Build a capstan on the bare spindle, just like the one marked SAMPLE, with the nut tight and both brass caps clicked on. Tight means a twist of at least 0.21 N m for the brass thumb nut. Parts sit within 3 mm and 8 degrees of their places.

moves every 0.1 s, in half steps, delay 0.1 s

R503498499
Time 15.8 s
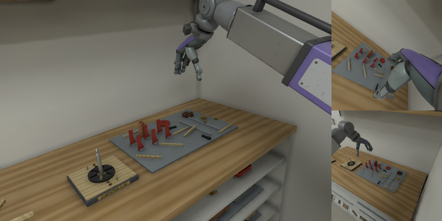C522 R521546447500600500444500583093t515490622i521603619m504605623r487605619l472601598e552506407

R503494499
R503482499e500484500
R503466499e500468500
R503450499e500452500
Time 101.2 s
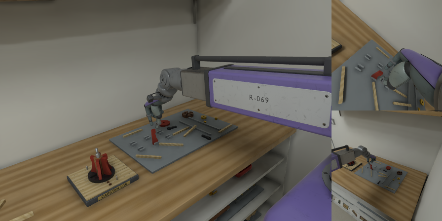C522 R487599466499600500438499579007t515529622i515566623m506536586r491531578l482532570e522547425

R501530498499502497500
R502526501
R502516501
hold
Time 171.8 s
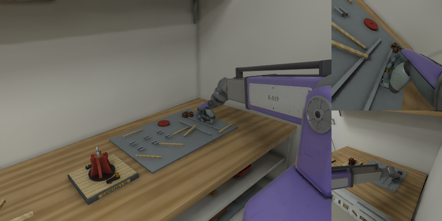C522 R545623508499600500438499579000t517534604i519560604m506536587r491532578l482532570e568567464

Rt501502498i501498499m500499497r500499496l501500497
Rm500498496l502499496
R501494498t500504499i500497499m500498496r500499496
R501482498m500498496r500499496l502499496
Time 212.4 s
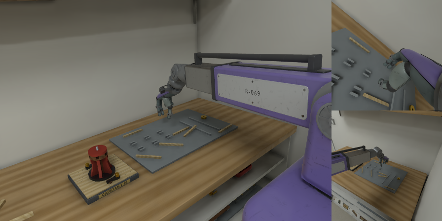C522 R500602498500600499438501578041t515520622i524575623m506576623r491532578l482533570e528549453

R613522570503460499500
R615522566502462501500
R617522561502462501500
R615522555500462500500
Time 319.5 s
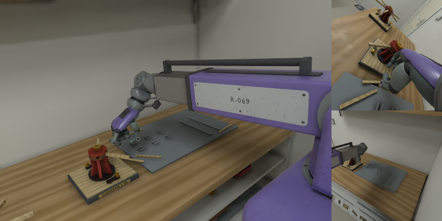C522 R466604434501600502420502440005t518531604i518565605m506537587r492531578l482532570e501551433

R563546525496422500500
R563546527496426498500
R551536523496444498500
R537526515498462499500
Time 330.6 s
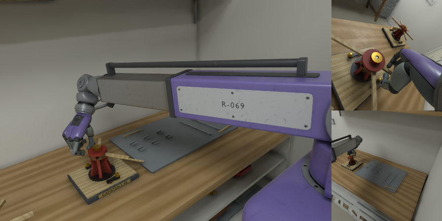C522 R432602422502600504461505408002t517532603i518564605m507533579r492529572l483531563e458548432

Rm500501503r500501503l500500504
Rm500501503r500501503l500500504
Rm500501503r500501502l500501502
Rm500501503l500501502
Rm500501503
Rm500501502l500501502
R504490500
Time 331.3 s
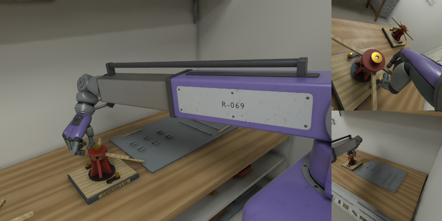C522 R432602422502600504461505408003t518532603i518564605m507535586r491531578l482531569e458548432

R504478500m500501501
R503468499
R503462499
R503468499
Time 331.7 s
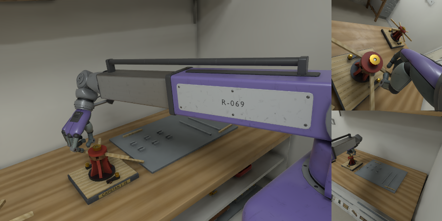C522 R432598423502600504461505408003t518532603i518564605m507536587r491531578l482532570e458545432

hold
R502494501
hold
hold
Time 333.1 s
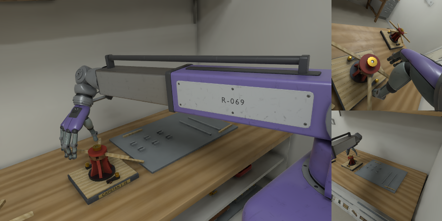C522 R432595423502600504461505408093t517491622i521602619m504602623r487601621l473596601e458542432

R503496499499500502500t499507500i500496501m500494500r500496499l500494503
Rt500510500i500492502m500491500r500492500l500492504
R502496501499500502500t500511500i500491503m500490500r500490500l500493503
R502496501499500502500t499511500i500493502m500489500r500490500l500493503
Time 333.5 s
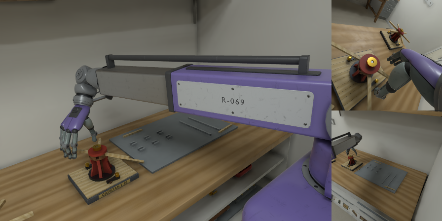C522 R432594422502600504461504408087t516497622i521599620m504599623r488600619l472594603e458542432

Rt499511500i500493502m500489500r500489500l500492503
R503496499497500501500t500510500i500491501m500489500r500489500l501491503
Rt500507500i500490501m500489500r500489500l501490502
R502498501499498502500t500506500i500489500m500489500r500489500l500490502
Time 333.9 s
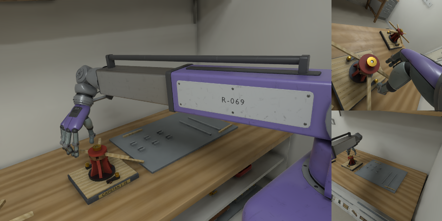C522 R432594422501600503461503408062t515510622i521589623m504585623r488586620l472583606e458542432

Rt500505500i500490500m500489500r500489500l500490501
R502496501499500502500t500505500i500489500m500495500r500489500l500494500
Rt500506500i500490500m500495500r500495500l500497500
R503496499499500502500t500507500i500495500m500496500r500496500
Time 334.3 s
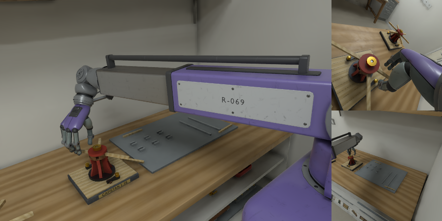C522 R431594423500600503462502408041t515518622i521575623m504572623r488572620l472571608e458542433

R503496499499500502500t500508500i500496500
Rt500502499i500496500m500497500
R502496501499500502500t500501500i500499500m500499500
R502496501497498503500
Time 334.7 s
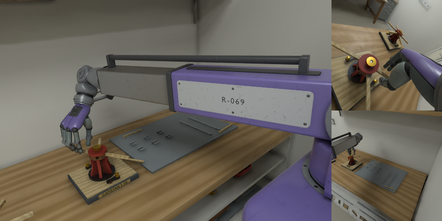C522 R431594423499600502462502408028t515525622i521568623m504568623r488568620l472571608e459542433

Rt500502500i500501500m500501500
R502496501498500504500
R502496501498500504500t500502500
R502496501
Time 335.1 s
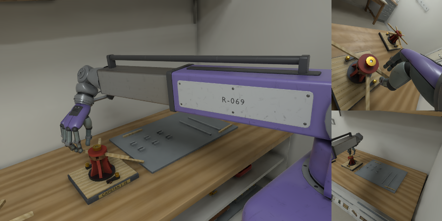C522 R431594423498600500462500407027t515526622i521568623m504568623r488568620l472571608e459542434

R502496501497498503500
R502494501
R502494501497500503500
R502494501498500504500
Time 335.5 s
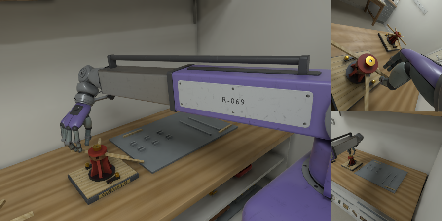C522 R431593423496600499463497407026t515527622i521568623m504568623r488568620l472571608e459543435

R502496501497500505500
R500496500
R500496500497498503500
R502494501497498503500
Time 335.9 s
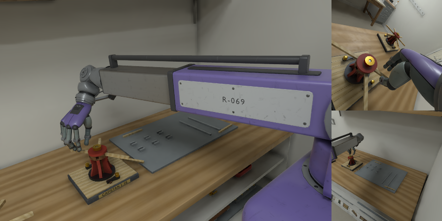C522 R430593423494600497463495407026t515527622i521568623m504568623r488568620l472571608e460543435

R502494501
R502496501497500503500
R500496500
R502496501498498504500
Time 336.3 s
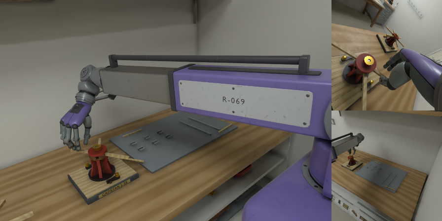C522 R430592423492600495464492407026t515527622i521568623m504568623r488568620l472571608e460543437

R502494501498498504500
hold
R502496501497500501500
hold
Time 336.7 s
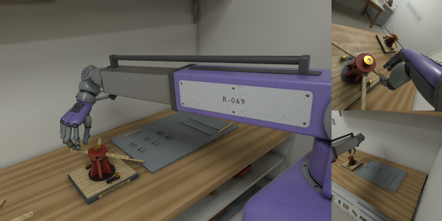C522 R429592423490599493465491407026t515527622i521568623m504568623r488568620l472571608e460543437

R503498499499500502500
R503496499
R503496499499500502500
R502496501
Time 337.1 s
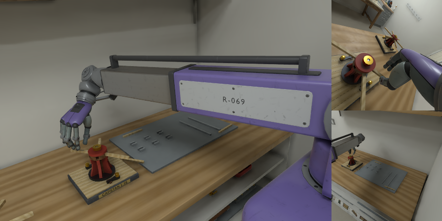C522 R429592423490599493465489407026t515527622i521568623m504568623r488568620l472571608e460544438

R502498501499500502500
R502496501499500502500
hold
R503496499499500502500
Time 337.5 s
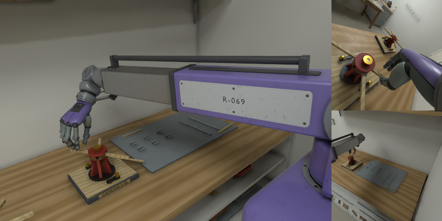C522 R429592423489599492465488407026t515527622i521568623m504568623r488568620l472571608e460544438

hold
R503496499499500502500
hold
R502496501497498501500
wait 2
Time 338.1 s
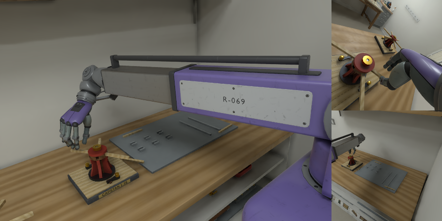C522 R429591423488599491466487407026t515527622i521568623m504568623r488568620l472571608e460544439

hold
R504512500
R503526499501502503500
R503542499
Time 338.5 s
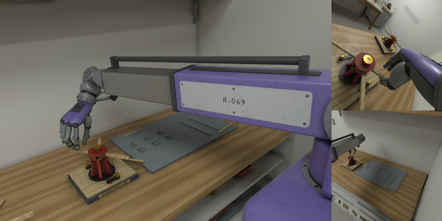C522 R429593423488599490466487407026t515527622i521568623m504568623r488568620l472571608e460545439

R502550496
R501550494
R498542490
R501534489
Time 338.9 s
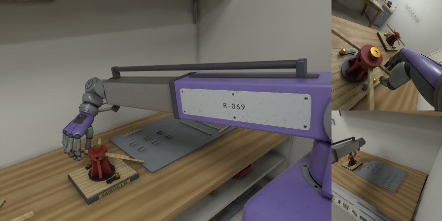C522 R428603423487599490465486407026t515527622i521568623m504568623r488568620l472571608e460553438

R500524491
R503512495
hold
R503498499
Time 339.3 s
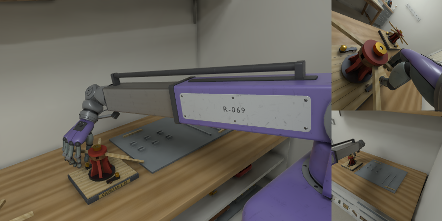C522 R428607421487599491465487407026t515527622i521568623m504568623r488568620l472571608e460558437

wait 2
R504502502
R504506502
R504510502
R502510501
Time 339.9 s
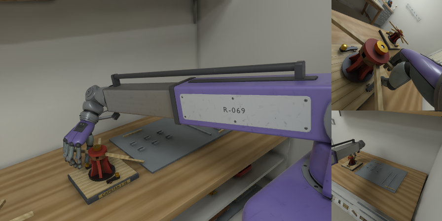C522 R428609421487599491465486407026t515527622i521568623m504568623r488568620l472571608e460559437

R502512501
R500516500
Rt499497501
R501514498t499496502
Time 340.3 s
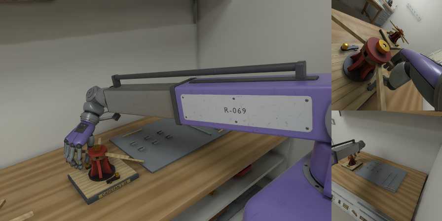C522 R428609422487599491465487407023t515530620i521568623m504568623r488568620l472571608e460560437

Rt499495502
Rt500494503
Rt500493503
R496516498
R496522498t501492503
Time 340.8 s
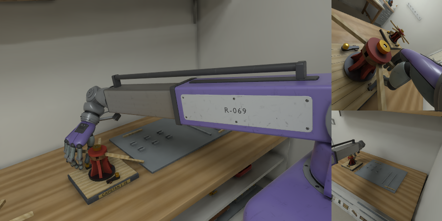C522 R429609422487599492465487407023t514530621i521568623m504568623r488568620l472571608e460560437

R496528500t501491503
R498532499
R496534498t501490504
R497526501t499485505
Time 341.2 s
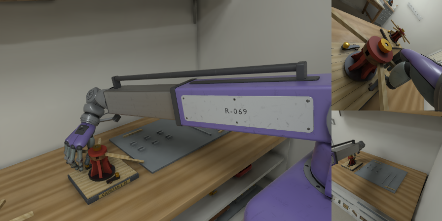C522 R428611421487599492465488407018t517536619i521568623m504568623r488568620l472571608e460561437

Rt497481506
Rt496478506
Rt495475505
R499512506t494474504
R499498506t493472504
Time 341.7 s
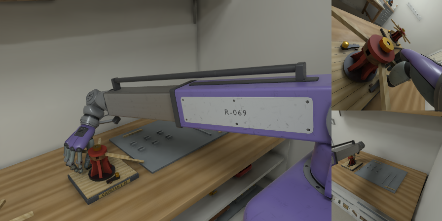C522 R428612420487599491465487407016t519537621i521568623m504568623r488568620l472571608e460562436

R500482509t493470504
R502462510t492470502
R506444511
R508432512t495485499
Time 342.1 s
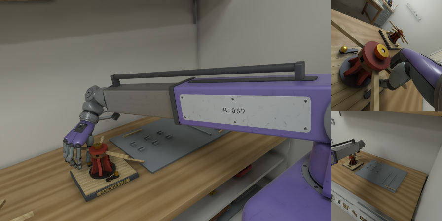C522 R428607422487599491465487407041t513513624i521568623m504568623r488568620l472571608e460559437

R507426510t501511499
R504430506t504519499
R504442502t504519499
R504466500t503510499
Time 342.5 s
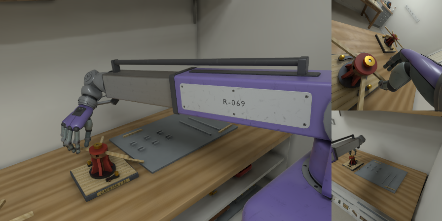C522 R429594423487599491465487407033t513520623i521568623m504568623r488568620l472571608e461547439

hold
hold
R502498501
hold
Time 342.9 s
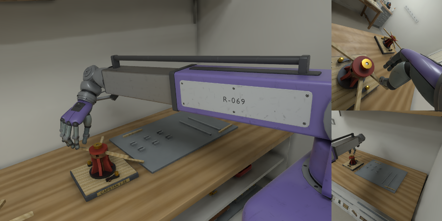C522 R429591423487599491465487407027t515526622i521568623m504568623r488568620l472571608e461544439

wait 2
Ri500502500m500499500
Rt499492501i499511500m500493497r500496498l501499500
Rt499479502i497523499m501482488r501483491l503489498
Rt500469500i496528497m502475477r502473478l506473488
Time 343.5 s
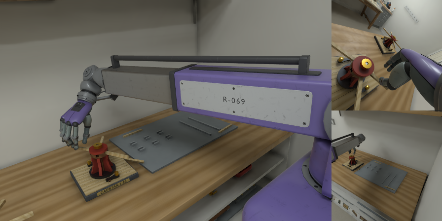C522 R429591423487599491465487407032t515522623i520575623m504564621r488565618l473570608e461544439

Rt501475499i496522496m502478470r503473469l508467473
Ri497513496m501488481r503482471l507477470
Rt500492498m501494490r501492485l504489476
Rm500498494r500498496l502497491
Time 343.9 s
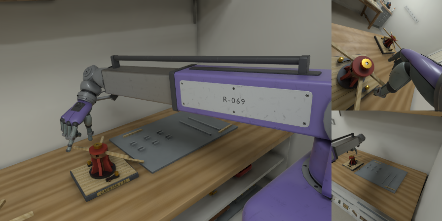C522 R429591423487599491465487407061t515494623i516602619m506538592r491534584l480535580e461544439

Rr500499497l501499497
R506498501t500502500i500497501r500498495l501499497
R511498501t500507500i500493502
R520496505501502498500t500510500i500491503r500499497
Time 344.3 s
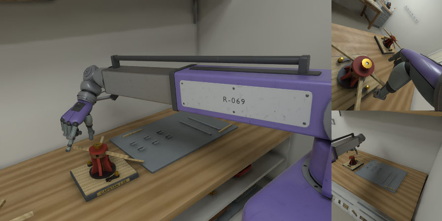C522 R429591423487599491465487407062t515492622i515601619m506537587r491532580l482532572e461544439

R529496509t500511500i500491502
R542496513502504496500t500509497i500491498
R552498515504506495500t500511489i500491492
R561496517504506495500t500510487i500491487
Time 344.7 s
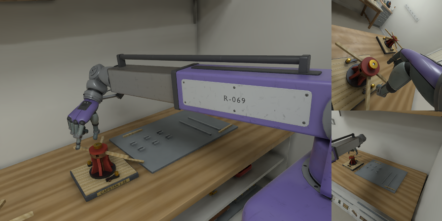C522 R435591425488599492463488408042t515505620i515589620m506537587r491532579l482532571e465543440

R567496517503506493500t501509488i501491486
R569498518503506493500t501508493i501490491
R569504518503506493500t501509495i501490496
R567514517503506493500t501510497i501490499
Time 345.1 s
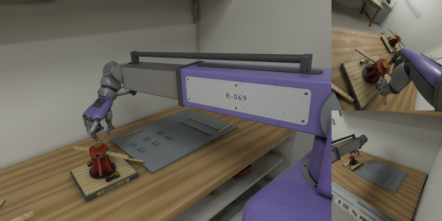C522 R448591429492600495459492409024t516518606i516576606m506537587r491532579l482532571e476542440

R560528514503506493500t501510498i501490499
R551540513t501506500i501495500
R546548510502504496500t500501500i500496500
R542554508503504495500t500499500i500498500
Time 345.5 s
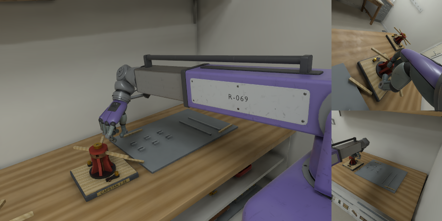C522 R458596432495600497456495411009t517528604i518567605m506537587r491532579l482532571e486546441

R541556508504504495500t500501500
R538554509504504495500t500504500
R539552507502504496500t500501499i500497499m500499499r500500498l500500499
R536546508502504496500t500500499i500499500m500499500r500500499l500501500
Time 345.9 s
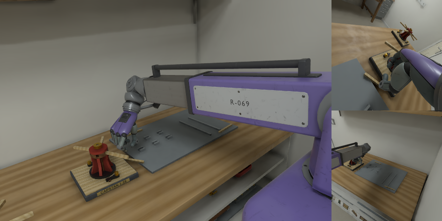C522 R466608434498600499453498412007t517529604i518565605m506537587r491532579l482532571e492555441

R531538505t500500499i500499499
R522528504501502498500t501503499i501497498m500500499r500499498l501500499
R514518502t500502501i500501500m500501500r500499500l501500501
R508508502t500501501i500501501m500501501
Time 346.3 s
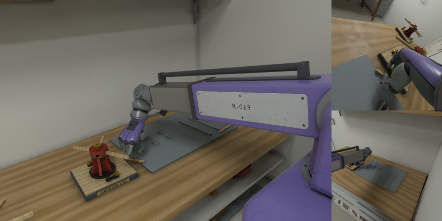C522 R472616435500600499451499413003t518531603i519563604m506536586r491531578l482532570e497561442

R504502500
Rr500500499
hold
R503498499
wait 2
R502510501505500494500
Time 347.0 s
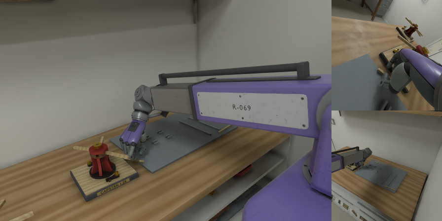C522 R472617435500600499451500413004t517531604i518564605m506537587r491531579l482532570e498563442

R500520500510498487500
R500528500
R500528500
R502518501
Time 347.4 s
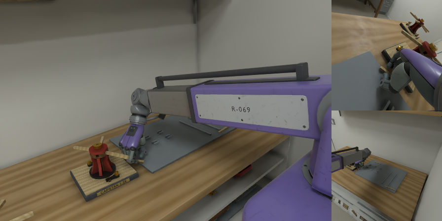C522 R472622435506600504452506413004t517531604i518564605m506537587r491531579l482532570e495564441

hold
hold
R503500499t500503500i500496499
Rt500505500i500495499
Ri500495499
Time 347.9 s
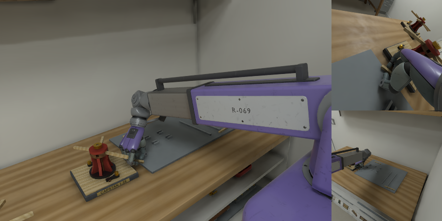C522 R473623436506600504452506413003t517532604i518563605m506537587r491531579l482532570e495566441

R501500498500500500500i501495499
Rt500502501i501495499
Ri501495499
Rt500498500i500499499
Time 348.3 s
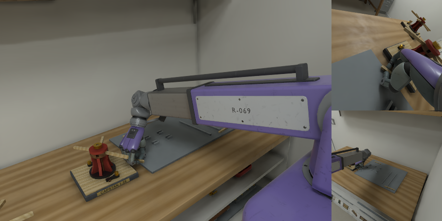C522 R473623436506600504452507413000t517536603i519558604m506537587r491531579l482532570e495566441

Rt500501499i500498498m500499498r500500497l501500499
Rt501503498i501497497m500498496r500499496l501499496
Rm500498496r500499496l502499496
R503492499t501504499i501496498m500498496r500499496l502499496
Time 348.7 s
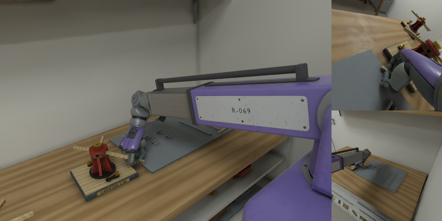C522 R472623435506600504452507413000t518537603i519556603m506536585r491531577l482532569e495566440

R503480499t500503499i500495498m500498496r500499496l502500496
R502470501m500499496r500499496l501499496
R502466501m501499496r500499496l501499496
R503472499m501499496r500499496l500500496
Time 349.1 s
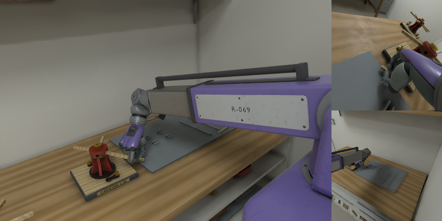C522 R473620436506600504452506413000t518538603i519556603m506533580r492530573l484531563e495564440

Ri501495497m500499496r500499496
Rm500499496r500499496
Rm500499496r500500496l500501498
hold
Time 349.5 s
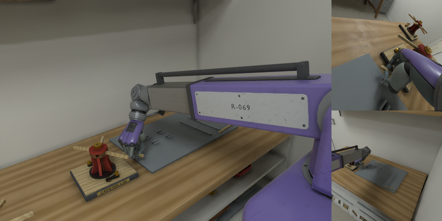C522 R473617435506600504452506413000t518538603i519556603m507532576r492529569l483530559e495561440

R504496500m500500497r500500496
R516492503501504503500
R533488504502508505500
R563496507503516512500
R582508509506520516500
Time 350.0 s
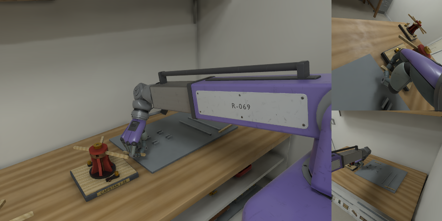C522 R475616436505600504449506414000t518538603i519556603m507532571r492528565l483531557e499560440

R574518507507518514500
R551520504505512509500
R523514502
R509506500
